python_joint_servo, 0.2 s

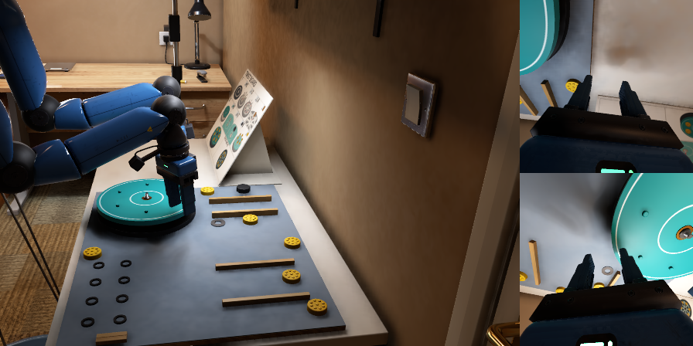R joints -23 12 96 -1 -102 -10, 495 -41 869, 10 3 -99, -54 84 -3, 48. L joints 5 6 100 1 -94 -5, 514 251 849, 20 -1 -98, 0 100 0, 50. Torso joints 708. Base. Camera 474 -1076 1388, 18 90 -39, 98 -18 4
right.servo_j([-0.404, 0.216, 1.675, -0.013, -1.783, -0.173])
right.gripper.move(0.048)
left.servo_j([0.093, 0.106, 1.744, 0.024, -1.648, -0.093])
left.gripper.move(0.050)
torso.move(0.708)
base.move(0.000, 0.000, 0.000)

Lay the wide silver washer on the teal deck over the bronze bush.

right.servo_j([-0.401, 0.300, 1.552, -0.003, -1.769, -0.340])
left.servo_j([0.093, 0.103, 1.747, 0.024, -1.646, -0.092])
